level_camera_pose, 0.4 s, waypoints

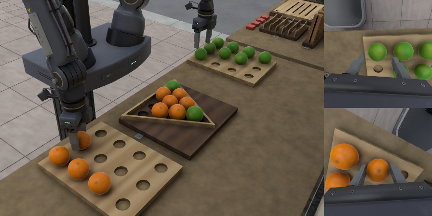R -224 652 735, 0 100 0, 12 0 99, 56. L 200 603 1339, 0 100 0, 69 0 72, 70. Base. Camera 701, 2 58 81, 100 -3 0
R444663434500600500512500599056 L550651585500600500569500572070 B500500500

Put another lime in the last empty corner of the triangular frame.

R453650444500600500512500599054
